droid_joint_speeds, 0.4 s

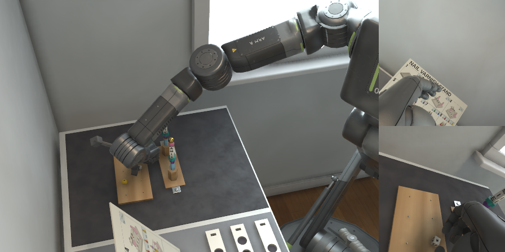R joints 65 39 -92 37 72 -95 156, 443 -515 26, 3 -6 -100, -88 -47 0, 11, tips 17 29 106, 18 65 107, 6 43 74, -10 40 66, -22 39 60. L joints 31 29 -10 105 83 -56 51, 511 105 386, -5 -98 -18, -100 5 1, 96, tips 15 12 123, 21 -106 124, 4 -106 125, -13 -107 122, -28 -104 102. Torso joints 354. Base. Camera 944 234 1088, -48 -51 -71, -73 69 0

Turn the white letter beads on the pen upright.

[-0.05, -0.04, 0.02, -0.12, 0.01, 0.07, -0.05, 0.88, 0.000, 0.000, 0.000, 0.000, 0.000, 0.000, 0.000, 0.000, 0.000, 0.000, 0.000, 0.000, 0.000, 0.000, 0.000, 0.00, 0.00, 0.00, 0.00, 0.00, 0.00, 0.00, 0.00, 0.000, 0.000, 0.000, 0.000, 0.000, 0.000, 0.000, 0.000, 0.000, 0.000, 0.000, 0.000, 0.000, 0.000, 0.000, 0.000, 0.000, 0.000, 0.000]
